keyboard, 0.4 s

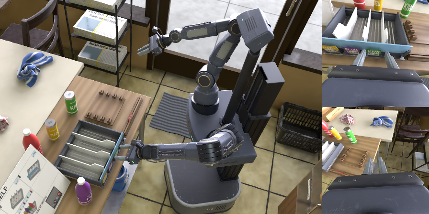R -7 1305 1390, -82 57 -3, -3 1 100, 16. L -82 1502 874, -80 55 26, 30 -2 95, 57. Base. Camera 2383, 6 79 61, 100 -8 0

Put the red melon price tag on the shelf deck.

L> d28 r17 w73 j1
